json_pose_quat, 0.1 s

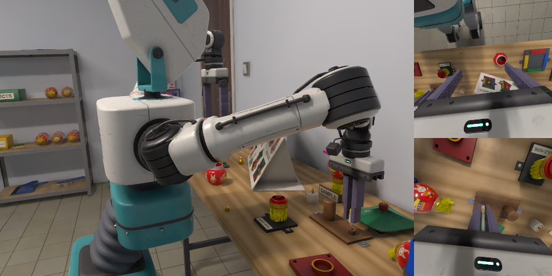R 521 -225 59, 1 0 -100, 0 100 0, 13. L 319 193 283, 0 0 -100, 0 100 0, 128. Base. Camera -77 -783 443, 34 92 -22, 93 -36 -4
{"right": {"position": [0.521, -0.225, 0.059], "rotation": [0.003, -0.001, 1.000, 0.000], "gripper": 0.013}, "left": {"position": [0.319, 0.193, 0.283], "rotation": [0.000, 0.001, -1.000, 0.000], "gripper": 0.128}, "base": [0.000, 0.000, 0.000]}

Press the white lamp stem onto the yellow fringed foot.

{"right": {"position": [0.511, -0.213, 0.084], "rotation": [0.002, -0.001, 1.000, 0.000], "gripper": 0.000}}
